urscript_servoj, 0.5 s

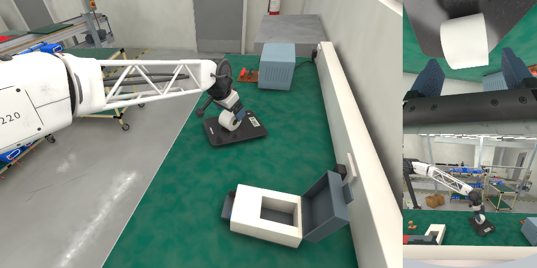R joints -71 20 54 37 -9 45 20, 407 1064 94, 24 35 -90, -83 56 0, 89. Camera 530 418 550, -27 71 -65, 95 30 -8
servoj([-1.2413, 0.3464, 0.9416, 0.6414, -0.1621, 0.7934, 0.3523])
rq_move(13)

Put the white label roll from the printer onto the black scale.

servoj([-1.2468, 0.2686, 0.9173, 0.6858, -0.1566, 0.8509, 0.3469])
rq_move(1)
